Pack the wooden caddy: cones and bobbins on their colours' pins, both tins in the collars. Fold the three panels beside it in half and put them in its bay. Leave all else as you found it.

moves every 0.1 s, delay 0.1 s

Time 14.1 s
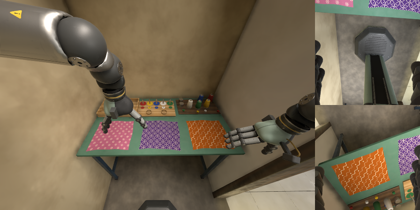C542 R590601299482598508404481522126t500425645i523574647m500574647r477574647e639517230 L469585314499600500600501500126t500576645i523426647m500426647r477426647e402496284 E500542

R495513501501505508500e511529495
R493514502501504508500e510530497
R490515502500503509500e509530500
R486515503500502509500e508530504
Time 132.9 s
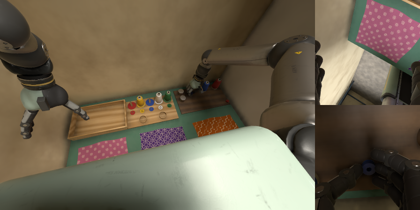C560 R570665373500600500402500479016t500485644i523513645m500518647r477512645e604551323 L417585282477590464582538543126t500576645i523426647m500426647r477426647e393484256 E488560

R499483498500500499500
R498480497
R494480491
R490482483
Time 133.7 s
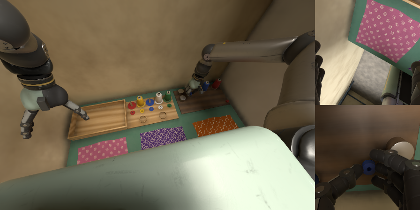C560 R562653362501600500402501479016t500485644i523512645m500518647r477512645e610545320 L417585282477590464582538543126t500576645i523426647m500426647r477426647e393484256 E488560

R477501469
R474501470
R471501473
R468501476500499500500
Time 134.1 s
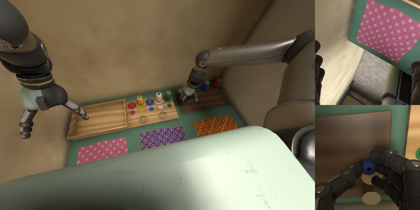C560 R551653348501600500402501479016t500485644i523512645m500518647r477512645e609544321 L417585282477590464582538543126t500576645i523426647m500426647r477426647e393484255 E488560

R466502481500498500500e479499514
R464502484499497501500
R463501488499496501500
R463501490500497500500
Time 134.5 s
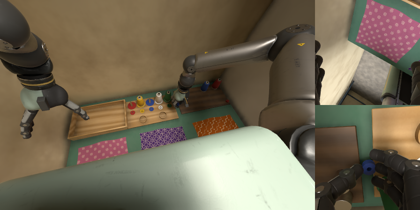C560 R536654341500600500403500475016t500485644i523512645m500518647r477512645e600545327 L417585282477590464582538543126t500576645i523426647m500426647r477426647e393484256 E488560

R462501491500497500500
R461501492500497500500e464500514
R462501492500497500500e463500512 Le500499500
R462502492500497500500e465502510
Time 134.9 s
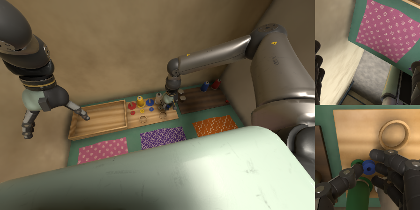C560 R519655337501600500404501471016t500485644i523512645m500518647r477512645e585548333 L417586282477590464582538542126t500576645i523426647m500426647r477426647e393486256 E488560

R463502492500496500500e463504507
R464500495501496500500e465501506
R467502498e467502504
R472502503500500501500t500504499i500500501m500490497
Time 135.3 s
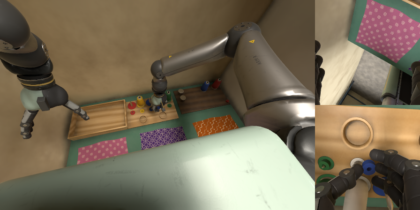C560 R503655335501600501406501466016t500485644i523512645m500518647r477512645e568548336 L417585282477590464582538543126t500576645i523426647m500426647r477426647e393485256 E488560

R476503506
R480504507
R487507506
R493509504t500506498i500499500r500499500
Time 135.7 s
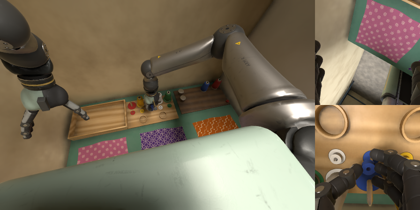C560 R493656338501600500406501466016t500484644i523512646m500517647r477512645e558550337 L417585282477590464582538543126t500576645i523426647m500426647r477426647e393484256 E488560

R497508501
R500506500
hold
hold
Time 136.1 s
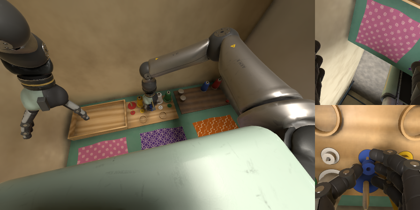C560 R492659339500600500406500466016t500484644i523512645m500517647r477511645e556552337 L417585282477590464582538543126t500576645i523426647m500426647r477426647e393484256 E488560

R500501500
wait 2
R501501499
R502502499
R501503499
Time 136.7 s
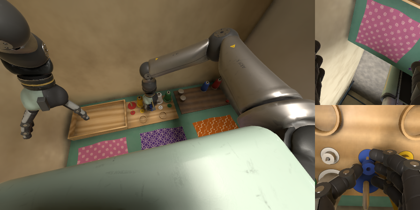C560 R492659339500600500406500466016t500484644i523512645m500517647r477511645e556552337 L417585282477590464582538543126t500576645i523426647m500426647r477426647e393484256 E488560

R501503499
R501503499
R500504499
R500504499
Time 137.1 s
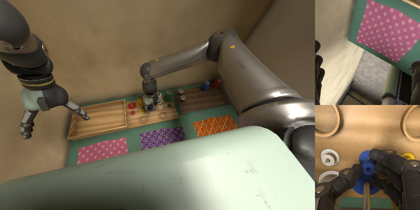C560 R492660339500600500406500466016t500484644i523512645m500517647r477511645e556553337 L417585282477590464582538543126t500576645i523426647m500426647r477426647e393484256 E488560

R500504499
R501503499
R501503499
R501504499
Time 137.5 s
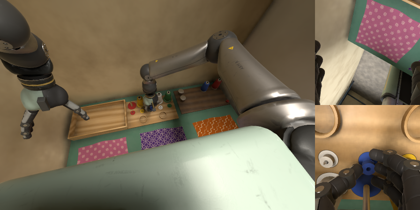C560 R492662339500600500406500466016t500484644i523512645m500517647r477511645e555554337 L417585282477590464582538543126t500576645i523426647m500426647r477426647e393484256 E488560

R500504499
R500504499
R501504499
R501504499
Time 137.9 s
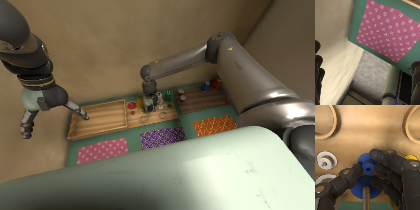C560 R492663339500600500406500466016t500484644i523512645m500517647r477511645e555555337 L417585282477590464582538543126t500576645i523426647m500426647r477426647e393484256 E488560

R501504500
R500503500
R500503499
R501503499
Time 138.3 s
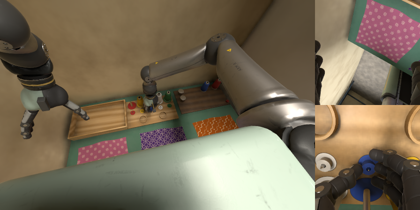C560 R492665339500600500406500466016t500484644i523512645m500517647r477511645e555556337 L417585282477590464582538543126t500576645i523426647m500426647r477426647e393484256 E488560

R501503500
hold
R500502499
hold
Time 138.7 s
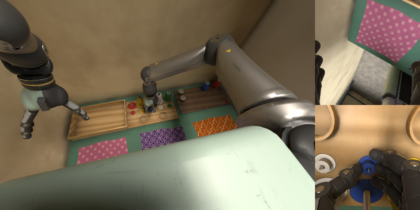C560 R492665339500600500406500466015t500484644i523512645m500517647r477511645e555556337 L417585282477590464582538543126t500576645i523426647m500426647r477426647e393484256 E488560

R500501499
hold
hold
hold
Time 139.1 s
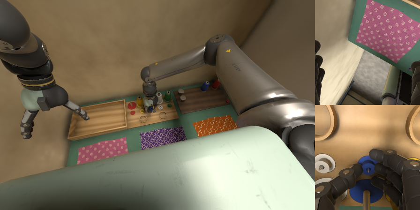C560 R492665339500600500406500466015t500484644i523512645m500517647r477511645e555556337 L417585282477590464582538543126t500576645i523426647m500426647r477426647e393485256 E488560

hold
hold
hold
R501501499t500503499m500495499
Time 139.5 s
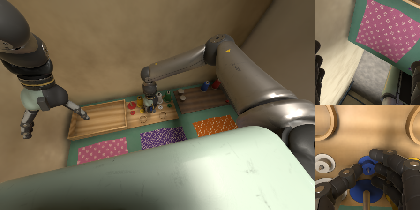C560 R492665339500600500406500466015t500484644i523512645m500517647r477511645e555556337 L417585282477590464582538543126t500576645i523426647m500426647r477426647e393485256 E488560

Rt500501500m500499500
Rt500499500i500501500m500501500r500501500
hold
Rt500499500i500502500m500501500r500502500
Rt500498500i500502500m500501500r500502500
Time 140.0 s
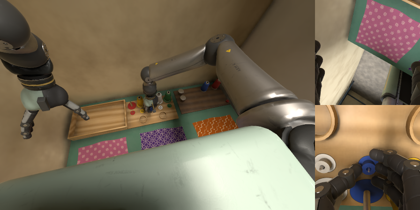C560 R492665339500600500406500466018t500483645i523512645m500519647r477512645e555556337 L417585282477590464582538543126t500576645i523426647m500426647r477426647e393484256 E488560

Rt500495500i500505500m500505500r500505500
Rt500492500i500508501m500507500r500508501
Rt500491500m500507500r500508501
Rt500492500i500505501m500506500
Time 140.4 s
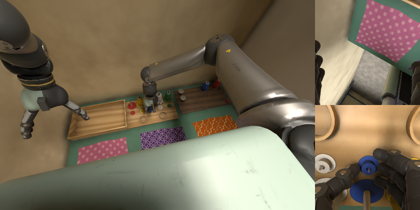C560 R492665339500600500406500466027t500478645i523518646m500523647r477518645e555556337 L417585282477590464582538543126t500576645i523426647m500426647r477426647e393484256 E488560

Rr500503501
Ri500502500r500502501
R501499500t500501500m500498500
R501495500i500501500m500499500r500499500
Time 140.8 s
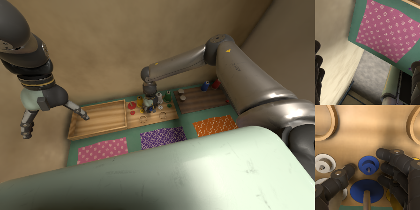C560 R492665339500600500406500466037t500472645i523521646m500527646r477522647e555556337 L417585282477590464582538543126t500576645i523426647m500426647r477426647e393484256 E488560

R500488499t500505499i500498499m500497499r500497499
R500481499t500508498i500496499m500496499r500496499
R500475499t500501500i500501500m500498500r500501500
R500468499t500500501i500501500m500500501r500501500
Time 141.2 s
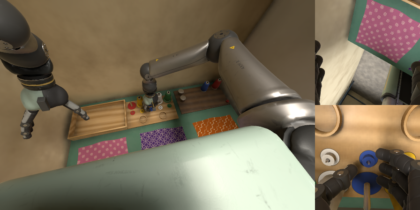C560 R492659339500600500406500466028t500478644i523520646m500524646r477520646e556553337 L417585282477590464582538543126t500576645i523426647m500426647r477426647e393484256 E488560

R501462499t500498501i500502501m500502501r500503501
R502458500t500494501i500507501m500506501r500507501e503466498
R510463503t500488501i500513501m500510500r500513501e509462497
R524475509t500486500i500514500m500511500r500514500e521471496
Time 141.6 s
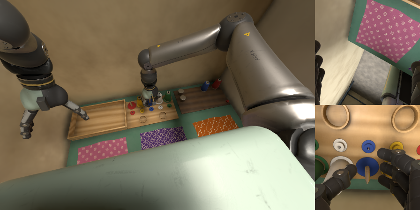C560 R492642339500600501406500466035t500474645i523525647m500527647r477524647e558542337 L417585282477590464582538543126t500576645i523426647m500426647r477426647e393484255 E488560

R536489515499501500500
R541497517500502500500
R542500518500502500500
R541501517500502500500t500499500
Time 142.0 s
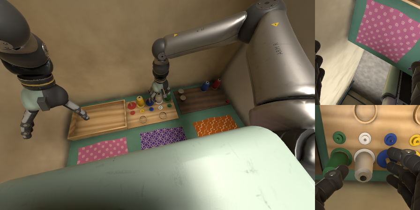C560 R508637346500600500405500468056t500462645i523536647m500536647r477536647e571535335 L417585282477590464582538543126t500576645i523426647m500426647r477426647e393485256 E488560

R542500517
R542500517500501499500e531495490
R542501518500502499500
R542500518
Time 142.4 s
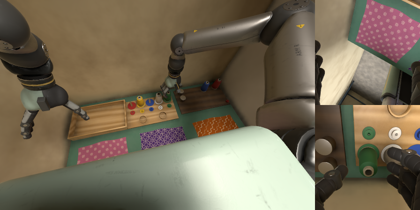C560 R526637354500600500405500470057t500462645i523537647m500536647r477537647e586534331 L417585282477590464582538543126t500576645i523426647m500426647r477426647e393485256 E488560

R542500518500502500500
R541500518501502500500
R541501517501502500500
R541500517
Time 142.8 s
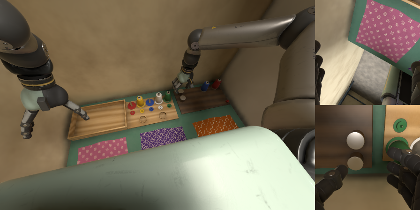C560 R544637362500600500404500473057t500462645i523537647m500536647r477537647e599535326 L417585282477590464582538543126t500576645i523426647m500426647r477426647e393485256 E488560

R541500517500501500500
R541500517500502499500
R542500518500502499500
R542500518501502500500
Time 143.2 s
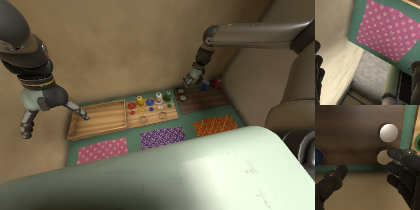C560 R562637370500600500403500475057t500462645i523537647m500536647r477537647e607536321 L417585282477590464582538543126t500576645i523426647m500426647r477426647e393485256 E488560

R542500517501502500500
R541500516
R540501516500501499500e502498498
R535503514500502500500
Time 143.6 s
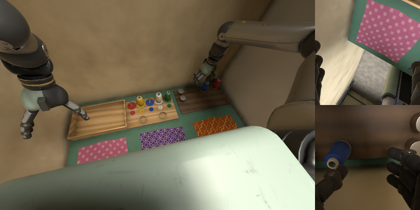C560 R581637378500600500403500477057t500462645i523537647m500536647r477537647e612538317 L417585282477590464582538543126t500576645i523426647m500426647r477426647e393485256 E488560

R531504512
R526507509
R518507506
R512506504
